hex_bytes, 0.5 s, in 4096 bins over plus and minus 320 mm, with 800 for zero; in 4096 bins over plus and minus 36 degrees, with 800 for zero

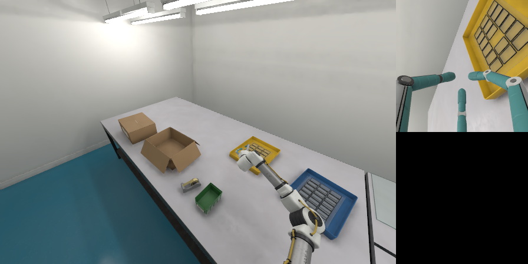R 379 737 809, 31 38 87, -38 89 -25, 27, tips 0 -20 199, 17 10 200, -18 10 199. Base. Head -45 35. Camera 944, 0 57 82, 100 0 0

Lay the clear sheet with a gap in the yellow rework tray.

7D27D17AF8398107F5D86800800800800800800800800800800800800800800
